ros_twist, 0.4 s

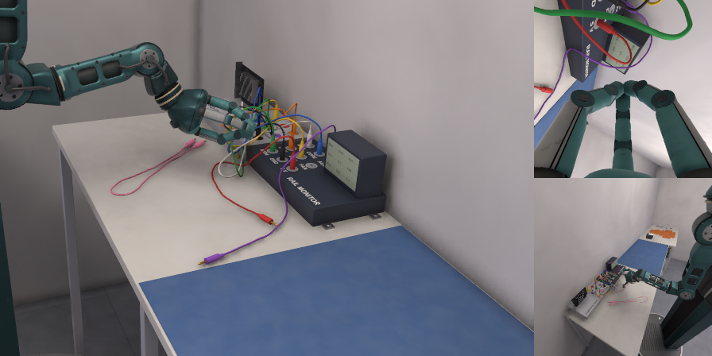R 402 -251 137, 55 -80 -24, 13 -21 97, 0, tips 0 -7 154, 7 4 155, -8 5 154. Base. Camera -589 -1072 677, 71 54 -45, 63 -77 6

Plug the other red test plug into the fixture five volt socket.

twist: {linear: {x: -0.065, y: -0.057, z: -0.044}, angular: {x: 0.80, y: -0.92, z: -1.13}}
gripper: {position: 0.001}
thumb: {thumb_x: 0.000, thumb_y: -0.005, thumb_z: -0.001}
index: {index_x: 0.005, index_y: 0.001, index_z: -0.001}
middle: {middle_x: 0.000, middle_y: 0.001, middle_z: 0.001}
cmd_vel: {linear: {x: 0.000, y: 0.000}, angular: {z: 0.000}}
